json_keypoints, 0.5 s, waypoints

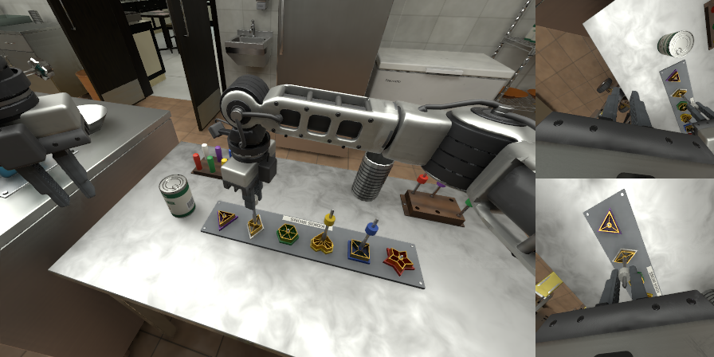R 421 49 113, 0 0 -100, 91 -41 0, 18. L 315 285 233, 0 0 -100, 59 -81 0, 20. Base. Head 3 43. Camera 123 4 451, 73 4 -68, 5 -100 0
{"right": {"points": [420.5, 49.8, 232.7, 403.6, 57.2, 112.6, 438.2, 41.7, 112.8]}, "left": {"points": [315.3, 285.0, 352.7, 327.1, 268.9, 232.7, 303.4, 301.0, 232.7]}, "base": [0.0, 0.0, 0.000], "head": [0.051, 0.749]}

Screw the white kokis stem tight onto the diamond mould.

{"right": {"points": [420.1, 49.9, 222.9, 412.7, 56.2, 102.9, 428.1, 43.0, 103.0]}}
